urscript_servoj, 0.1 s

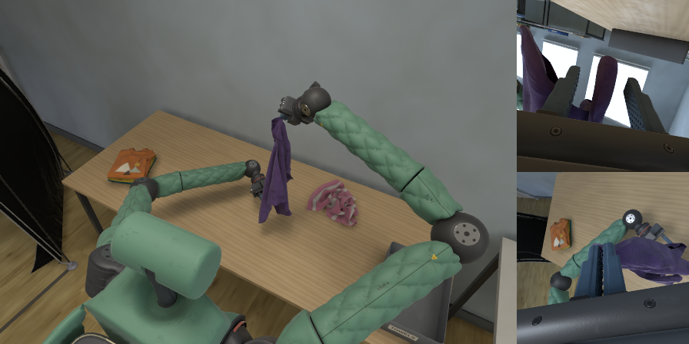R joints 119 35 -89 104 -75 55 54, 752 61 639, 38 62 -68, 45 -77 -45, 4. L joints 62 39 -73 81 144 -79 -93, 781 96 127, -47 -84 -26, 87 -49 -1, 51. Torso joints 699. Base. Camera -149 -352 1332, 62 35 -70, 50 -86 1
servoj([2.0779, 0.6120, -1.5489, 1.8155, -1.3005, 0.9639, 0.9434]) # right
rq_move(247) # right
servoj([1.0756, 0.6863, -1.2760, 1.4110, 2.5203, -1.3769, -1.6155]) # left
rq_move(138) # left
set_torso([0.699])
set_base([0.000, 0.000, 0.0000])

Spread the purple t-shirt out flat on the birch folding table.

servoj([2.0779, 0.6119, -1.5482, 1.8144, -1.2996, 0.9642, 0.9425]) # right
rq_move(243) # right
servoj([1.0664, 0.6795, -1.2832, 1.4524, 2.5111, -1.3302, -1.5997]) # left
set_base([0.000, 0.000, 0.0002])
